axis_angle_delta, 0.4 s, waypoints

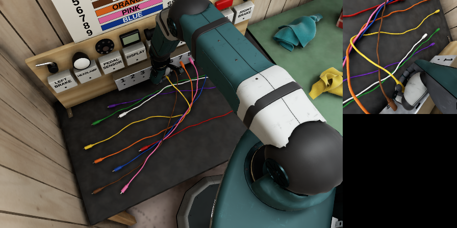R 488 -388 62, -18 -62 -76, 52 60 -61, 0, tips 18 36 106, 18 57 108, 7 46 62. Base. Camera 188 181 990, 21 -39 -90, -92 -39 -4

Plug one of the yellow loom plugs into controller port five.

position: 0.2 -0.2 0.0; rotation: 0.35 0.65 0.67 1.1; gripper: 0.0; thumb: 0.1 0.8 -0.4; index: 0.2 -0.9 -0.5; middle: 0.0 0.0 0.0
base: 0.0 0.0 0.0
